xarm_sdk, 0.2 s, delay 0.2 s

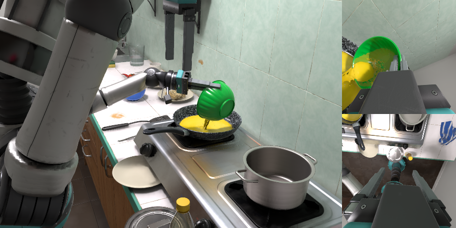R 339 -19 505, 0 0 -100, 0 -100 0, 80. L 614 260 310, 80 -59 -8, -22 -42 88, 6. Camera 50 -652 691, 36 84 -41, 92 -39 1
right.set_servo_cartesian([339.0, -19.1, 504.8, -179.9, 0.0, -0.1])
right.set_gripper_position(850)
left.set_servo_cartesian([613.8, 260.2, 309.6, 95.1, -28.2, 51.2])
left.set_gripper_position(60)

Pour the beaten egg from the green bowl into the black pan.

right.set_servo_cartesian([338.9, -19.0, 504.9, -180.0, 0.0, -0.1])
left.set_servo_cartesian([605.7, 292.5, 313.7, 82.7, -18.9, 56.2])
left.set_gripper_position(2)
